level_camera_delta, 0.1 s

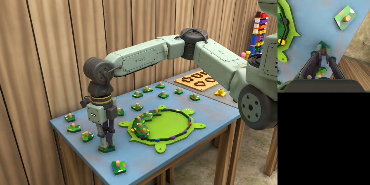R -122 464 644, 0 100 0, -53 0 -85, 11. Base. Camera 497, -1 41 91, 100 3 0

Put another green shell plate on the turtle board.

R500492500500500500497 B500500500
